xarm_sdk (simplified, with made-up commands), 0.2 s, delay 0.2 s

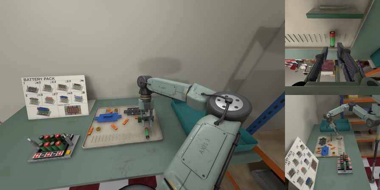R 612 -82 86, -44 1 -90, -1 -100 0, 27. Base. Camera 243 -11 561, 81 -10 -58, -12 -99 0
arm.set_servo_cartesian([612.2, -82.3, 85.9, -179.8, 26.2, -0.7])
arm.set_gripper_position(193)
base.move(0.0, 0.0, 0.0)

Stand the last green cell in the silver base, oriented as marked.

arm.set_servo_cartesian([610.4, -81.4, 63.2, -179.9, 26.1, -0.6])
